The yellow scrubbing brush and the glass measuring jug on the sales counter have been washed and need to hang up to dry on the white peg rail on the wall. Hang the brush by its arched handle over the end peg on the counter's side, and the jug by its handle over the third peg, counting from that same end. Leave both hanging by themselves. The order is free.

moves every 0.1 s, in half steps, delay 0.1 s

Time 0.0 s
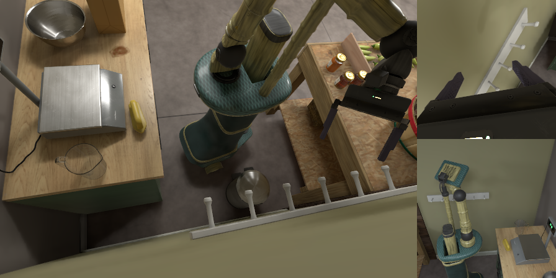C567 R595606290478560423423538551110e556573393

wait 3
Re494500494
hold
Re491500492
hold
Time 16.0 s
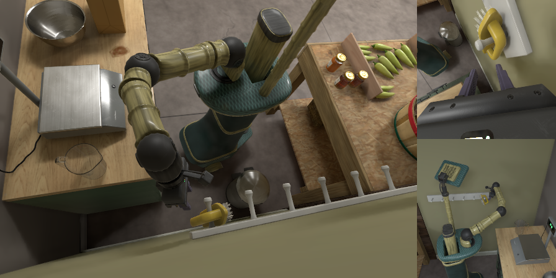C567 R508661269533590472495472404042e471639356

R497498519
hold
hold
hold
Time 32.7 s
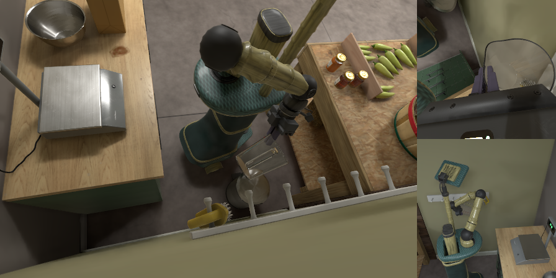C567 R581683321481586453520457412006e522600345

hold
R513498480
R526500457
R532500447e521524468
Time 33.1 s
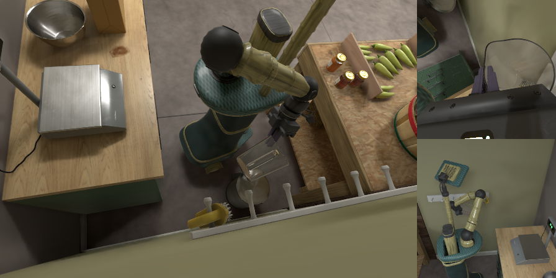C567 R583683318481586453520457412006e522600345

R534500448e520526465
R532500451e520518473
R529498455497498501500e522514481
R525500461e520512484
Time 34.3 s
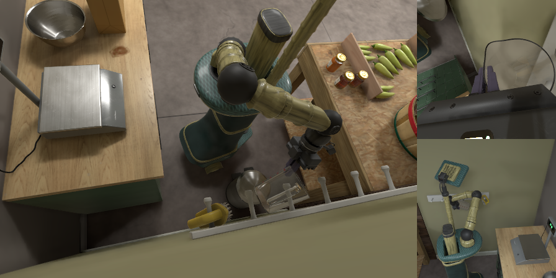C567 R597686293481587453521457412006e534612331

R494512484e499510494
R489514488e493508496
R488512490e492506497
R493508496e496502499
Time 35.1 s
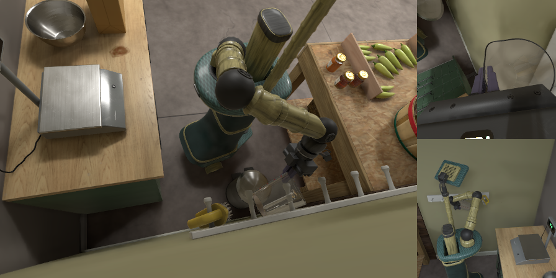C567 R595690289481586453521456412006e533615329

hold
hold
hold
R501496503
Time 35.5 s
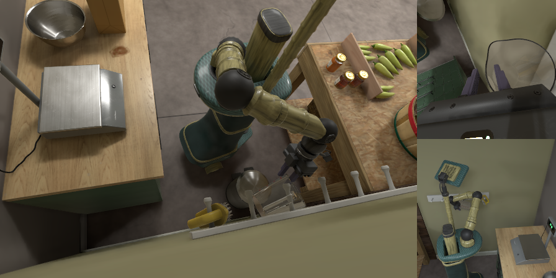C567 R595690289481587454520457412034e533615329

R505478515
R508458529
R508448546
R504450560500500500505
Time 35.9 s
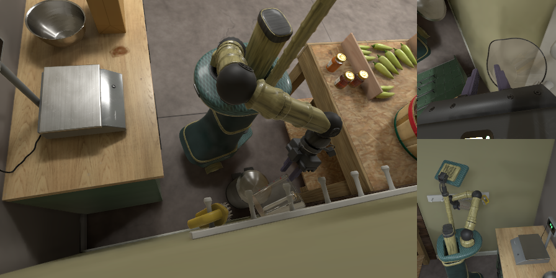C567 R596684293481587454520457412034e533612331

R494464579
R486480596500500500531
R484490602e493464536
R484496597500500500529e496472531
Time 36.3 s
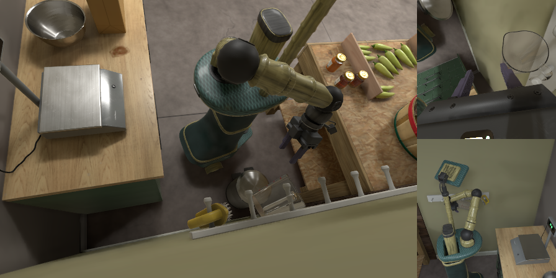C567 R595677311482586453521457412070e532602339

R486500577502502501500e498476525
R488500554e500482519
R493500529e501492510
R498500511
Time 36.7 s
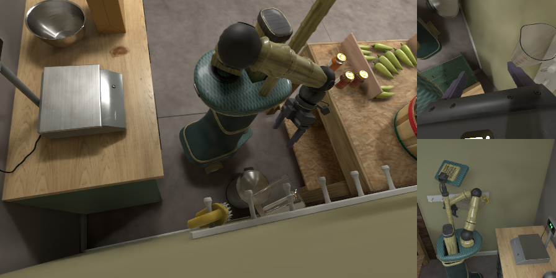C567 R592677326481586453520457412090e531597345

hold
R500500500500500500500
R500500500
hold
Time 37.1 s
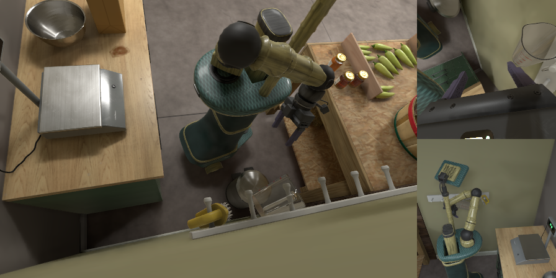C567 R592677327481586454520457412090e531596346

hold
hold
hold
hold
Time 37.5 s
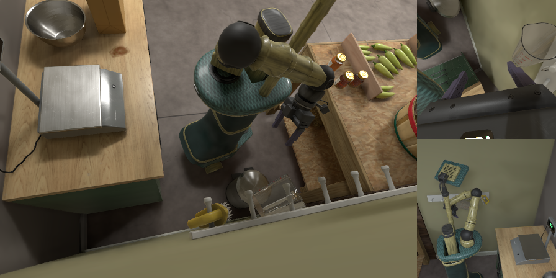C567 R592677326481586454520457412090e531596346

hold
hold
hold
hold
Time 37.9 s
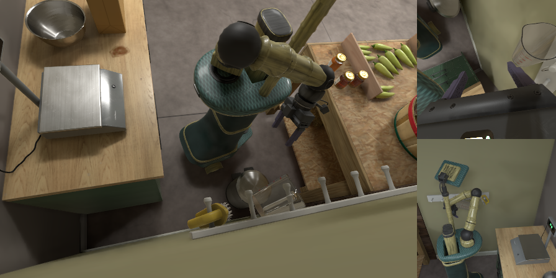C567 R592677326481587454520457412090e531596346

done
